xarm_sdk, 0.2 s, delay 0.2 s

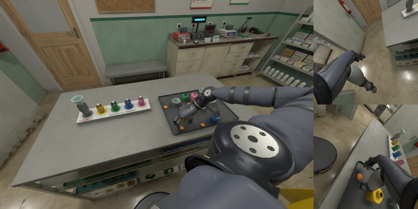R 295 -413 55, 0 0 -100, 50 87 0, 51, tips 15 14 124, 24 80 125, 6 79 125, -9 40 66, -21 39 59. L 349 505 295, 0 0 -100, -100 0 0, 96, tips 15 12 123, 21 -106 124, 4 -106 125, -13 -107 122, -28 -104 102. Base. Head -41 45. Camera 112 -53 584, 54 -46 -70, -65 -76 0
right.set_servo_cartesian([295.4, -412.7, 55.2, -179.9, -0.2, 150.1])
right.set_gripper_position(451)
right.move_thumb(15.3, 13.7, 124.4)
right.move_index(24.2, 79.8, 125.2)
right.move_middle(6.2, 79.4, 125.0)
right.move_ring(-9.5, 40.0, 65.9)
right.move_little(-21.5, 39.2, 59.4)
left.set_servo_cartesian([349.4, 505.3, 295.1, 180.0, 0.0, -90.0])
left.set_gripper_position(850)
left.move_thumb(15.0, 12.0, 123.1)
left.move_index(21.1, -105.7, 124.2)
left.move_middle(4.0, -106.2, 125.3)
left.move_ring(-12.6, -106.9, 121.5)
left.move_little(-28.2, -104.4, 102.2)
base.move(0.0, 0.0, 0.0)
head.move(-40.6, 44.7)

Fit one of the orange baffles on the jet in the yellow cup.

right.set_servo_cartesian([295.8, -413.5, 47.6, -179.9, -0.2, 150.0])
right.set_gripper_position(413)
right.move_thumb(15.3, 17.7, 124.4)
right.move_index(24.2, 75.8, 125.2)
right.move_middle(6.2, 75.4, 125.0)
right.move_ring(-9.5, 39.9, 65.9)
right.move_little(-21.7, 39.6, 58.9)
left.set_servo_cartesian([349.2, 505.3, 295.2, 180.0, 0.0, -90.0])
